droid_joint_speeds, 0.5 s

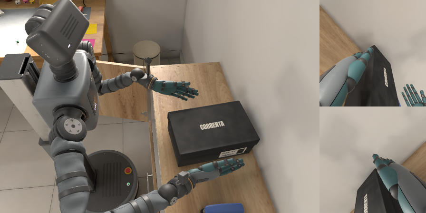R joints 55 80 -73 105 -125 -12 -61, 521 -224 1006, 39 92 0, 91 -39 -12, 28, tips 55 104 74, 26 141 101, 5 153 102, -18 145 97, -40 121 87. L joints 0 12 -12 133 28 -49 89, 447 21 968, 37 -93 -5, -90 -37 23, 28, tips 56 -104 75, 26 -140 101, 5 -154 102, -17 -145 97, -40 -123 85. Torso joints 668. Camera 293 -569 1714, 7 60 -79, 99 -10 1

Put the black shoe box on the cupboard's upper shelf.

[0.00, -0.03, -0.10, -0.04, -0.13, -0.09, 0.08, 0.70, 0.000, 0.000, 0.000, 0.000, 0.000, 0.000, 0.000, 0.000, 0.000, 0.000, 0.000, 0.000, 0.000, 0.000, 0.000, -0.01, 0.02, -0.11, -0.08, -0.12, 0.15, 0.06, 0.70, 0.000, 0.000, 0.000, 0.000, 0.000, 0.000, 0.000, 0.000, 0.000, 0.000, 0.000, 0.000, 0.000, 0.000, 0.000, 0.002]
